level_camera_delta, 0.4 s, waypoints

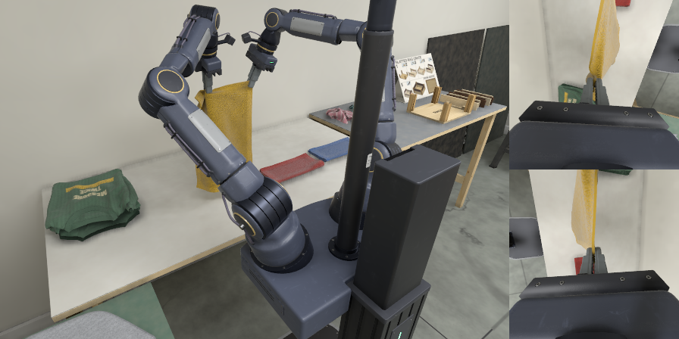R -23 306 1142, -42 91 7, -53 -30 80, 3. L -162 294 1051, -9 95 30, 53 30 -79, 5. Base. Camera 1589, -1 50 87, 100 3 0

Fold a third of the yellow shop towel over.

R524507474498500498502 L522507472493498505499 B500500500
